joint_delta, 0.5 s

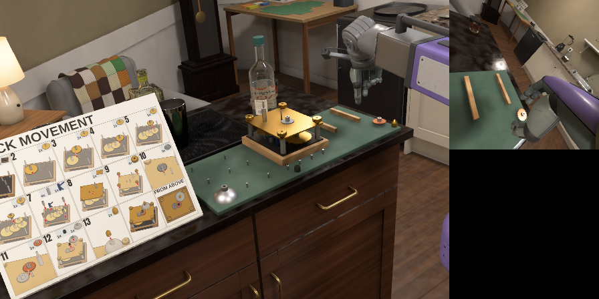R joints -12 96 87 -28 -71 51, 702 61 114, 0 0 -100, 81 -59 0, 46, tips 15 17 121, 23 78 123, 6 78 123, -9 31 79, -19 32 70. Torso joints 710. Base. Camera -411 626 599, 88 -13 -45, -21 -97 -12

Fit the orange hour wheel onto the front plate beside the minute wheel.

R553453492517570464501t500500500m500500500r500500500l500500500 B500500500
